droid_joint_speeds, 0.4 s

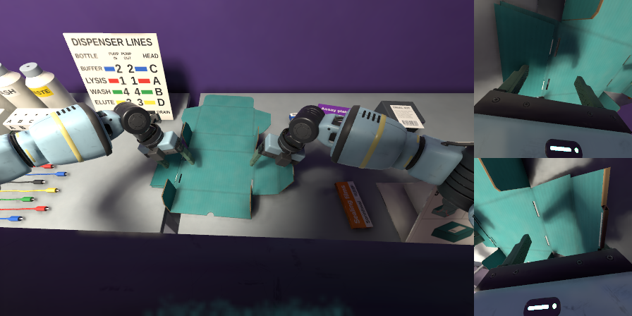R joints 84 32 -86 91 79 -64 60, 490 -83 46, 1 34 -94, -6 -94 -34, 92. L joints 83 45 -84 88 88 -64 36, 500 208 36, -2 -34 -94, -4 -94 34, 91. Torso joints 464. Base. Head 2 56. Camera 146 2 590, 56 2 -83, 4 -100 0

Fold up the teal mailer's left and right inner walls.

[-0.04, -0.01, -0.01, -0.03, -0.02, 0.03, -0.02, 0.19, 0.00, 0.00, 0.01, 0.00, 0.01, 0.00, -0.02, 0.19, 0.000, 0.000, 0.000, 0.000, 0.00, 0.00]
